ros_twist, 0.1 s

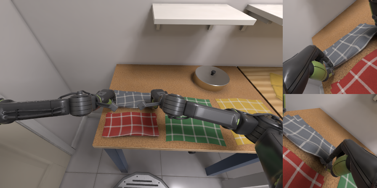R 463 -43 826, 15 11 -98, 97 16 17, 0, tips 15 34 124, 17 47 124, 7 45 63, -10 43 56, -22 42 51. L 454 156 826, 16 -11 -98, -97 15 -18, 0, tips 15 -40 123, 17 -54 124, 7 -45 63, -10 -43 56, -22 -42 51. Base. Head 2 48. Camera 101 4 1309, 67 2 -74, 3 -100 0

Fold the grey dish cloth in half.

right_twist: {linear: {x: 0.000, y: -0.005, z: 0.011}, angular: {x: 0.00, y: 0.00, z: 0.00}}
right_gripper: {position: 0.007}
right_thumb: {thumb_x: 0.000, thumb_y: -0.071, thumb_z: 0.000}
right_index: {index_x: -0.010, index_y: 0.120, index_z: 0.001}
right_middle: {middle_x: -0.010, middle_y: 0.020, middle_z: 0.022}
right_ring: {ring_x: 0.000, ring_y: 0.000, ring_z: 0.022}
right_little: {little_x: 0.000, little_y: -0.010, little_z: 0.040}
left_twist: {linear: {x: 0.000, y: 0.000, z: 0.000}, angular: {x: 0.00, y: 0.00, z: 0.00}}
left_gripper: {position: 0.007}
left_thumb: {thumb_x: -0.001, thumb_y: 0.090, thumb_z: 0.010}
left_index: {index_x: -0.012, index_y: -0.091, index_z: 0.010}
left_middle: {middle_x: -0.010, middle_y: 0.000, middle_z: 0.051}
left_ring: {ring_x: -0.002, ring_y: 0.002, ring_z: 0.032}
left_little: {little_x: -0.010, little_y: -0.010, little_z: 0.020}
cmd_vel: {linear: {x: 0.000, y: 0.000}, angular: {z: 0.00}}
head: {pan: 0.00, tilt: 0.00}
